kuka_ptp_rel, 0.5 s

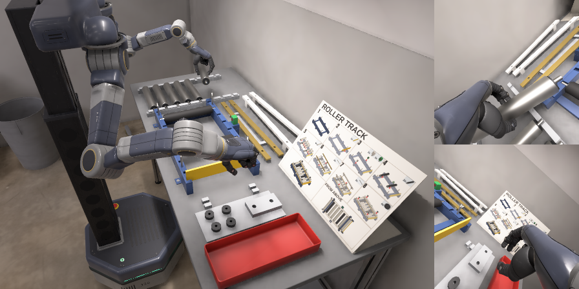R joints 105 51 -52 87 83 -82 -47, 363 -551 232, 24 5 -97, 95 17 25, 30, tips 15 24 124, 24 69 126, 6 69 125, -10 40 65, -21 39 59. L joints 62 53 -76 100 49 -72 17, 517 228 166, -5 -7 -100, -98 22 3, 34, tips 15 -22 124, 24 -70 125, 6 -70 125, -10 -41 57, -21 -41 52. Torso joints 639. Base. Camera 81 -1111 794, 28 74 -61, 93 -36 -1

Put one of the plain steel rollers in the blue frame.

R: GRIP(29.6)
L: PTP_REL {A1 -5.17, A2 -4.50, A3 -2.60, A4 8.40, A5 -0.18, A6 5.97, A7 -0.77}
L: GRIP(19.3)
L: SET_ring({ring_x 0.4, ring_y -1.7, ring_z -0.7})
L: SET_little({little_x -0.7, little_y -1.7, little_z -1.6})
